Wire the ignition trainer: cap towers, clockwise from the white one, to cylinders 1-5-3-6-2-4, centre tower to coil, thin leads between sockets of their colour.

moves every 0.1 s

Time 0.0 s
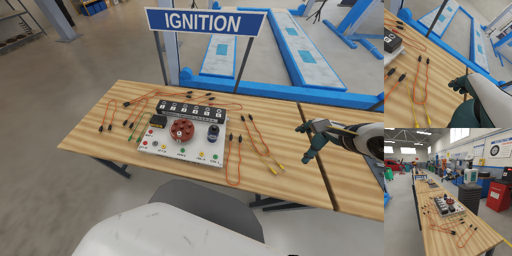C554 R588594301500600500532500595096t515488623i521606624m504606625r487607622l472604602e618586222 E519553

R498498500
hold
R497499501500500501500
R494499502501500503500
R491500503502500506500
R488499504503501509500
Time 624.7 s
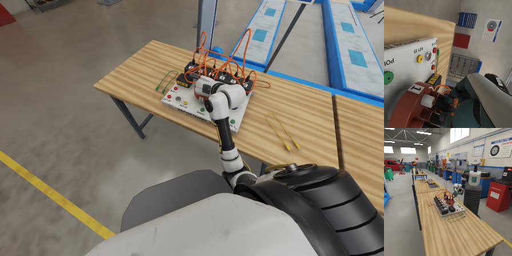C559 R517608374516551584402500519010t514531623i515567625m507545564r490542557l478541552e546629270 E481555

R497489499t501493501i500503500m499500506l500499503
R497490499i500500501m499500506r500499506l501499506
R498493499i500498500m499500506
Rm500501503r500499505l501499504
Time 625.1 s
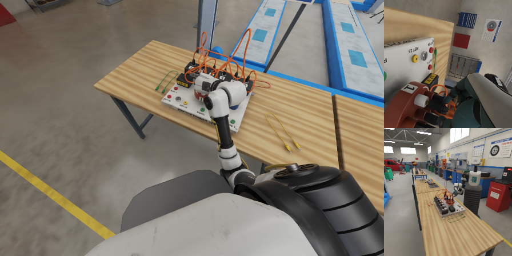C559 R516605374516551584402500519016t514526624i515569626m506544571r490541563l479540558e544629273 E481555

Rm500500502r500500502l500500502
Rm500500502r500500502
Rt501504500i500496500m500499503l500500501
R499498500
R500498501i500496500
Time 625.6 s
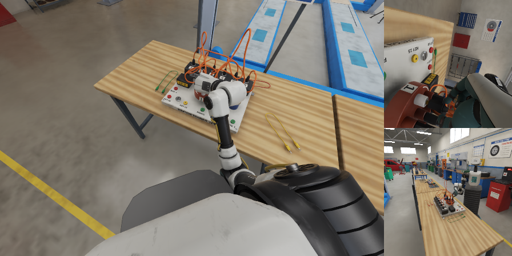C559 R516605375516551584402500519011t515528624i515565625m506544574r490540566l478539559e544629273 E481555

Rt500504500i500496500
Ri500496500
Rt500503500i500496500
Rt500503500i501495500
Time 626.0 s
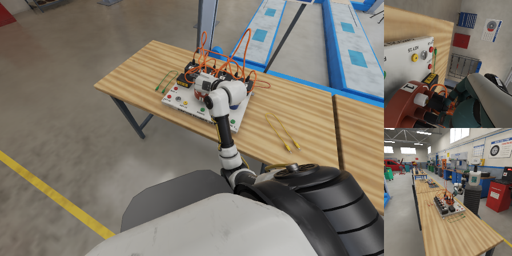C559 R517605375516551584402500519005t515532624i515561625m506544574r490540566l478539560e544628273 E481555

Rt500503500i501495500
Rt500503500i500500499
R499499499t500504500i500501499
Rt501508497i502489496m500500499r500500499l501500499
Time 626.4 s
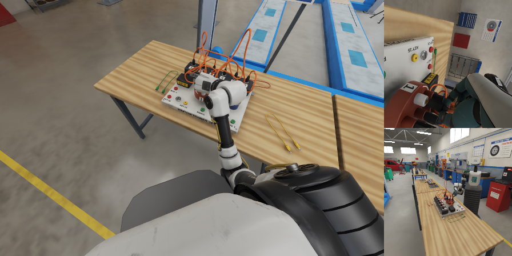C559 R517605375516551584402500519002t515535624i516561625m506544574r490540566l478539560e544628273 E481555

Rt502518493i504478492m500500497r500500497l501500497
Rt503525488i505471487
Rm500500497r500500497
R500501497t503528487i504470485m500500497r500500497l501500498
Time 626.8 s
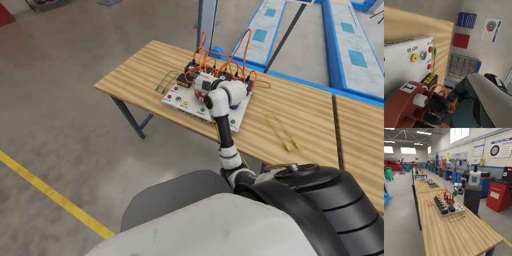C559 R517605375516551584402500519000t515537623i517557625m506544571r490540562l479539557e544628273 E481555

R501502496t504528486i505470484m500500497l501500498
R501503497t504529486i506469484m500500497r500500497l500500498
R501506497m500500497l500500498
R501508498m500500497r500501497l500500498
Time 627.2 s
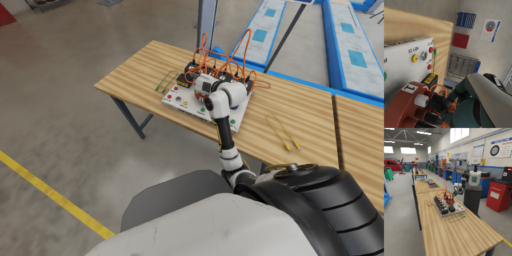C559 R517605374516550585402499519000t514538623i516557625m506544567r490540559l479539554e545629272 E481555

R501509499
R501511499t505529486i507468483m500500497r500501498l500501498
R502513499
R502515499
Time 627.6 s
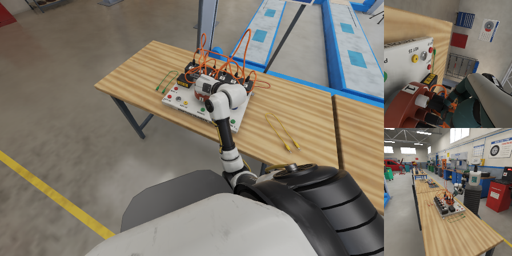C559 R517606375515549586402498518000t513538623i516558625m506544564r490541557l478540552e546629271 E481555

R502517499i507467483m500501498r500501499l500501499
R502517499
hold
R502517500t506529486i507466482r499501499
hold
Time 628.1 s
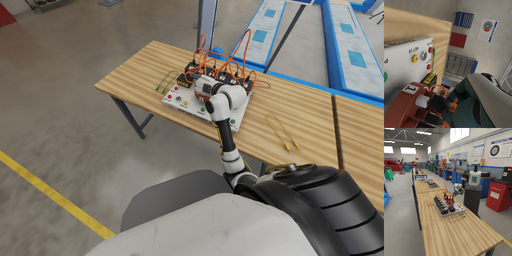C559 R517606375515548586402497518000t513539623i516559626m506545563r490542556l478541551e547629271 E481555

hold
R502517501494500497500
R503517503492501495500
R504518503491501495500
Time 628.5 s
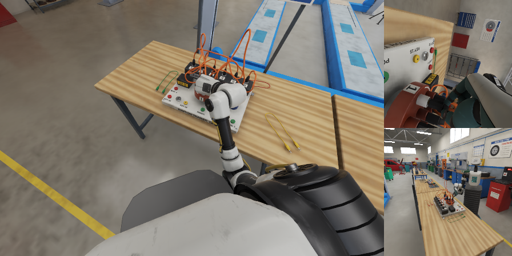C559 R517606375516550585402499519000t513539623i516559626m506545563r490543556l478541551e546629272 E481555

R504519502
hold
hold
R501507499t505527487i507466483
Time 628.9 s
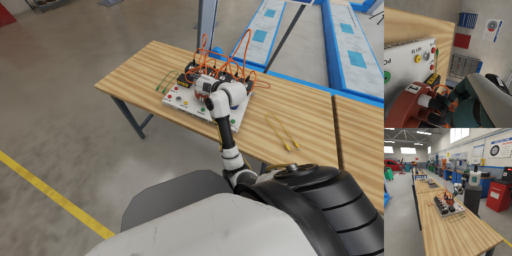C559 R518607375516552584402500519000t513539623i516559626m506545563r490543556l478541551e547629273 E481555

R500499499t504517493i505476490m500500502r500499502l500500501
R499498499t502499499i501496497m500499507r500498506l501498505
R500498498t501487501i500509499r501497507l501497506
R500499497500500499500t500486501i499511500r500499507l501498506
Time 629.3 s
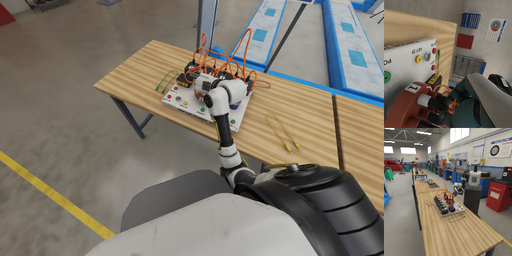C559 R517606374517555582402503519006t515533623i516562625m507544569r490540562l479539556e544628274 E481555

Rt500486501i499511500m500500502
Rt500494501m500500502r500500502l500501503
Rt500499500i500501500m500500502r500500502
Rm500500502
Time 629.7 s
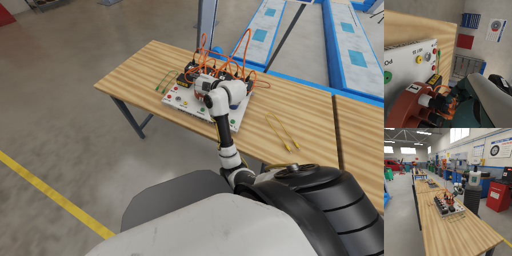C559 R517606374517554582402503519019t515523624i515571625m507544571r490540565l478539559e544628274 E481555

Ri500498500m500500502
R499498500
Ri500499500m500500502
hold
hold
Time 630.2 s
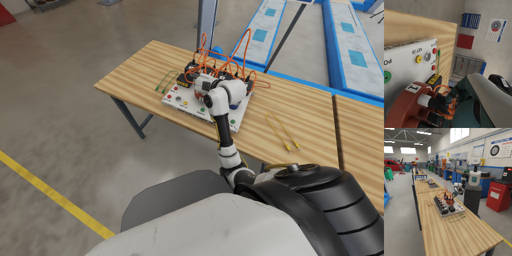C559 R517606374517554582402503519017t515524624i515569625m507544574r490540566l478539560e543628274 E481555

R498494493
R496488486
R496482482
R496480481
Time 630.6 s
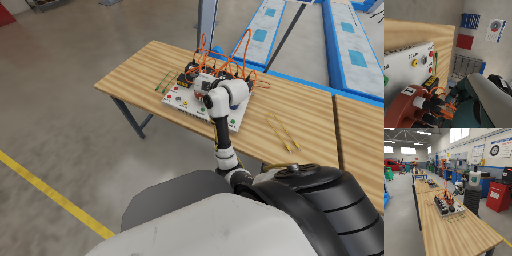C559 R516601369517554582402503519017t515524624i515569625m507544574r490540566l478539560e539628273 E481555

R496481482
R497484485
R499490491
hold
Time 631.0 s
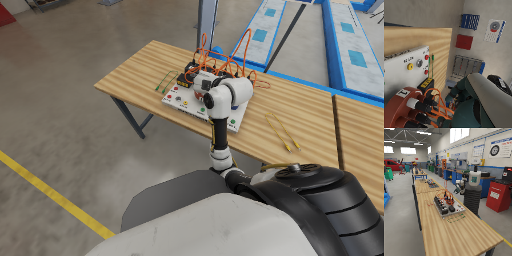C559 R516596364517554582402503519017t515524624i515569625m507544574r490540566l478539560e533628274 E481555

hold
hold
R498498499
R498492499e500495501
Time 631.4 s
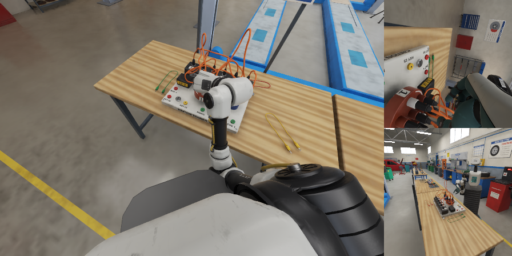C559 R515596364517554582402503519017t515524624i515569625m507544574r490540566l478539560e533628274 E481555

R499484499e502486500
R500476499e504478499
R499473498e503475499
R499473498e502475500
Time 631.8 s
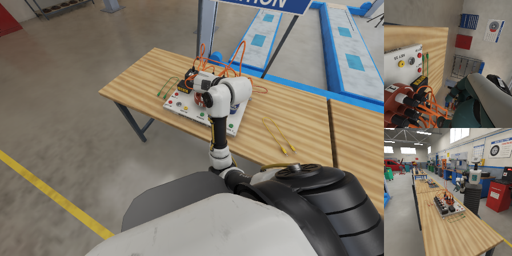C558 R514595367517554582402503519017t515524624i515569625m507544574r490540566l478539560e531629278 E481555

R499475499e502476500
R499478499e503478498
R499480499e504479496
R499485499e505480492
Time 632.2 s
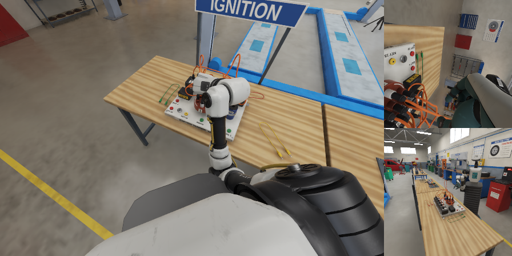C556 R513596369517554582402503519017t515524624i515569625m507544574r490540566l478539560e531628280 E481555

Re505487492
R499498499
hold
hold
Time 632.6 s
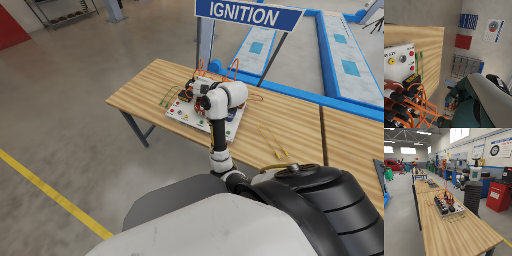C556 R513598370517555582402503519017t515524624i515569625m507544574r490540566l478539560e531628278 E481555

hold
hold
B498498501
B493495504
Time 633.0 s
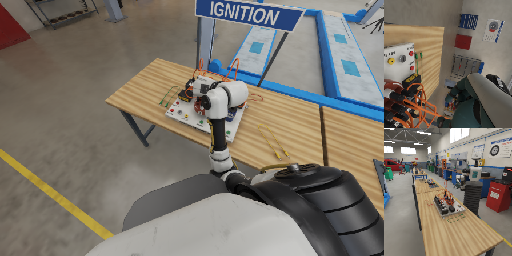C556 R513598370517555582402503519017t515524624i515569625m507544574r490540566l478539560e532628278 E481555

B488490509
B482485513
B477480516
B473477518
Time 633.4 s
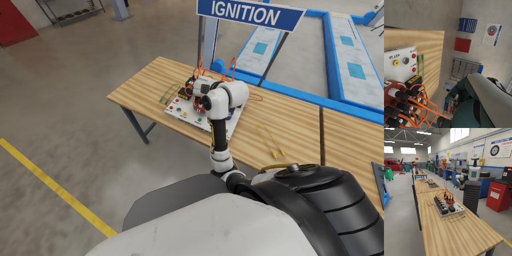C556 R514598370517554582402503519017t515524624i515569625m507544574r490540566l478539560e531628278 E481555

B469474521
B466471524
B464469525
B463468526
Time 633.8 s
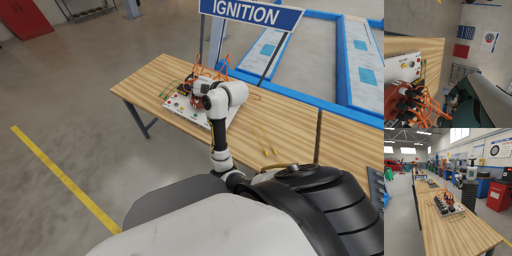C556 R514598370517554582402503519017t515524624i515569625m507544574r490540566l478539560e532628278 E481555

B462467527
B463467526
B463468526
B465470524
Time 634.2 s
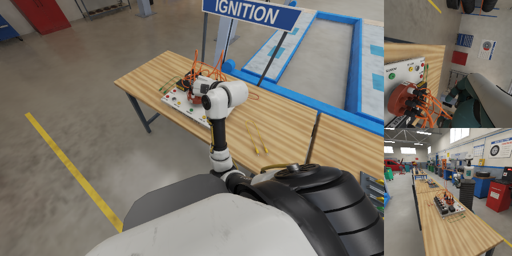C556 R513598370517554582402503519017t515524624i515569625m507544574r490540566l478539560e529628279 E481555

B468473522
B471475520
B476479518
B480483515
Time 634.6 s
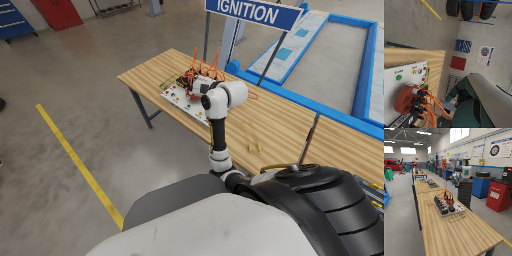C556 R513597370517554582402503519017t515524624i515569625m507544574r490540566l478539560e529628279 E481555

B485487511
B490492506
B495496503
hold
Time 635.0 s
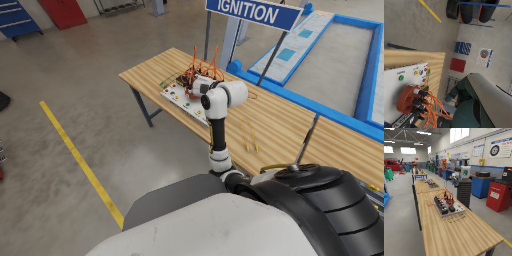C556 R513597370517554582402503519017t515524624i515569625m507544574r490540566l478539560e529628279 E481555

hold
hold
hold
hold
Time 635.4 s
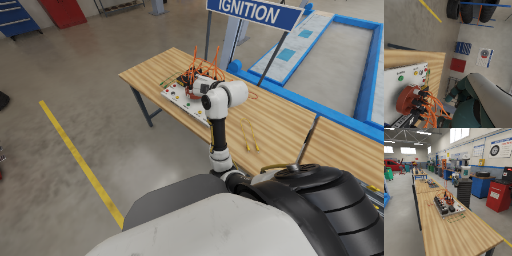C556 R513598370517554582402503519017t515524624i515569625m507544574r490540566l478539560e531628278 E481555

hold
hold
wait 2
Rt500497501i500504501
Rt499487502i499516502
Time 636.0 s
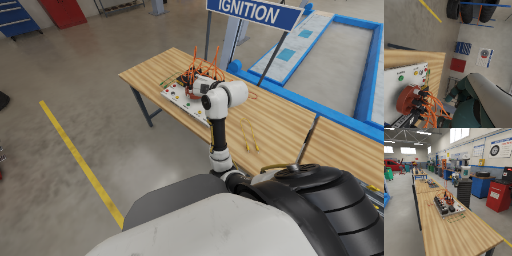C556 R513598370517554582402503519018t515524624i515570625m507544574r490540566l478539560e531628278 E481555

Rt500474501i500528500
Rt500469499i500530498
Rt501475497i501521497
hold
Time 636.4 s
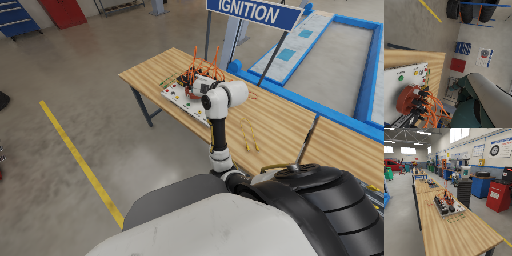C556 R513598370517554582402503519066t515493624i515603625m507544574r490540566l478539560e531628278 E481555

hold
hold
E499500
E484500
E455500
